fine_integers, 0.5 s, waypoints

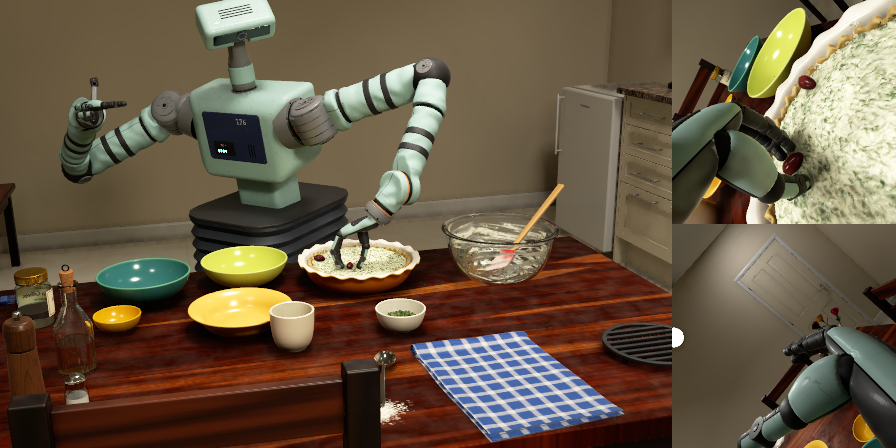R 469 -73 1167, -4 98 17, 100 3 1, 81, tips 13 -10 103, 18 89 104, 3 90 105. L 269 436 818, 18 1 -98, -54 84 -9, 26, tips 13 -19 104, 17 -58 106, 4 -57 105. Camera 1725 1348 1405, -81 -52 -28, -54 84 -3
46919,-7294,116739,-10535,-10994,-12632,8060,1261,-1033,10331,1783,8897,10428,339,8962,10529,26894,43615,81782,-8461,28459,-668,2571,1274,-1945,10437,1741,-5809,10575,377,-5744,10535

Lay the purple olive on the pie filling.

46899,-7288,116746,-10536,-10994,-12631,8060,1258,-1031,10331,1785,8896,10429,337,8960,10529,28478,44956,84623,-11012,27574,-966,2258,1243,-2121,10435,1741,-5459,10525,378,-5598,10533
